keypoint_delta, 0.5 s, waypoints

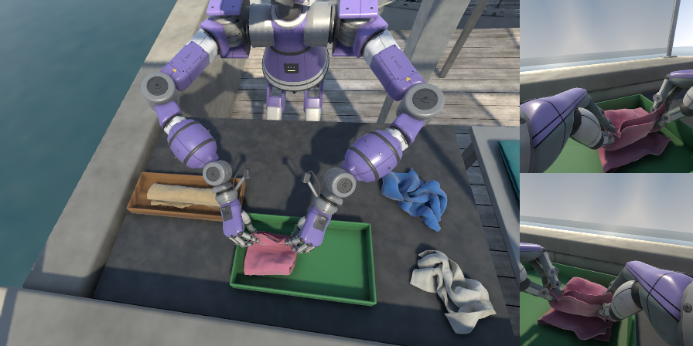R -98 781 259, 47 85 -25, -14 -20 -97, 0, tips 14 40 125, 20 52 126, 4 50 125, -12 47 122. L 9 782 244, -55 83 -10, 14 21 97, 0, tips 14 -39 125, 23 -50 126, 5 -50 126, -13 -47 121. Base. Camera 1647, -9 85 52, 99 11 0

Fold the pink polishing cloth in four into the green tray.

R501518505500502510500504510t504529487i499482492m500492496r500501500 L500518505502502509502504509t505471487i496518492m501508495r500499500 B500500500
